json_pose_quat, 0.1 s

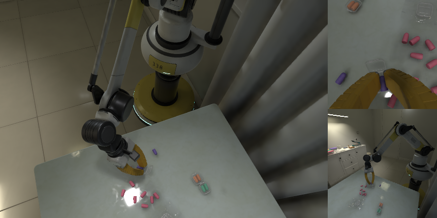R 671 130 42, -2 50 -86, 100 4 0, 7. Camera 854 215 852, -48 -11 -87, -37 92 9
{"arm": {"position": [0.671, 0.130, 0.042], "rotation": [0.188, -0.668, -0.697, -0.180], "gripper": 0.007}}

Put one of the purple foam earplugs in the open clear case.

{"arm": {"position": [0.671, 0.133, 0.026], "rotation": [0.188, -0.669, -0.697, -0.180], "gripper": 0.008}}
